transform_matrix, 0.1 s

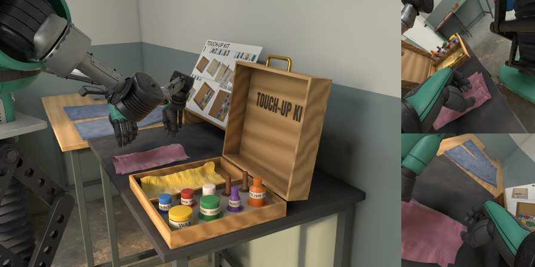R 556 -42 80, -2 -3 -100, 43 90 -3, 25, tips 15 27 124, 21 67 125, 4 67 125, -13 67 122, -28 68 110. L 389 34 78, -1 -3 -100, 39 92 -3, 21, tips 15 -29 124, 21 -65 126, 4 -65 126, -13 -65 121, -27 -67 109. Base. Camera -354 -1016 509, 70 64 -31, 67 -75 -3
right matrix: -0.905 0.426 -0.016 0.556 0.426 0.904 -0.029 -0.042 0.002 -0.033 -0.999 0.080; gripper: 0.025; thumb: 0.015 0.027 0.124; index: 0.021 0.067 0.125; middle: 0.004 0.067 0.125; ring: -0.013 0.067 0.122; little: -0.028 0.068 0.110
left matrix: -0.923 0.385 -0.007 0.389 0.385 0.922 -0.034 0.034 -0.006 -0.034 -0.999 0.078; gripper: 0.021; thumb: 0.015 -0.029 0.124; index: 0.021 -0.065 0.126; middle: 0.004 -0.065 0.126; ring: -0.013 -0.065 0.121; little: -0.027 -0.067 0.109
base: 0.000 0.000 0.000

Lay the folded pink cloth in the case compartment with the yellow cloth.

right matrix: -0.905 0.426 -0.011 0.561 0.426 0.905 -0.020 -0.030 0.002 -0.023 -1.000 0.072; little: -0.028 0.069 0.110
left matrix: -0.923 0.385 -0.007 0.393 0.385 0.922 -0.023 0.046 -0.003 -0.024 -1.000 0.070; gripper: 0.020; ring: -0.012 -0.065 0.121
